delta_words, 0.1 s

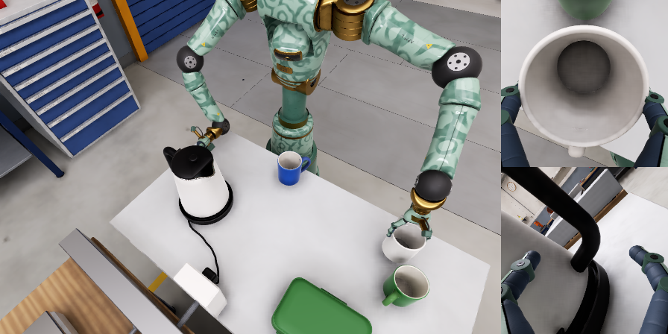R -267 737 619, -60 0 -80, -59 67 45, 64, tips 0 -38 96, 0 37 97. L 346 705 295, -5 96 -26, -98 0 20, 72, tips 0 42 97, 0 -41 97. Camera 823, -6 79 60, 100 7 0

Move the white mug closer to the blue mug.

R right 0 open 1t500500500i500501500 L left 40 up 2 away 17 cw 4 close 15t500480501i500533498
